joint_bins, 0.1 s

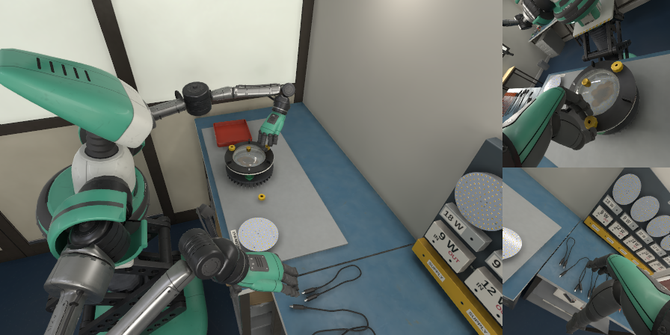R joints 113 110 -70 132 -87 80 -157, 387 -391 1017, 0 0 -100, 100 0 0, 96, tips 15 -12 123, 21 106 124, 4 106 125, -13 107 122, -28 104 102. L joints 107 21 -96 34 127 -112 -121, 592 197 906, 0 1 -100, 78 63 0, 20, tips 15 -28 124, 24 -63 125, 7 -64 125, -10 -40 66, -21 -39 59. Torso joints 166. Base. Camera 296 -664 1605, 19 72 -67, 96 -27 -1

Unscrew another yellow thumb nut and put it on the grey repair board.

128 128 128 128 128 128 128 255 128 128 128 128 128 128 128 128 128 128 128 128 128 128 128 128 128 128 128 128 128 128 8 128 126 127 128 130 128 128 129 127 128 128 128 129 128 128 128 128 128 128
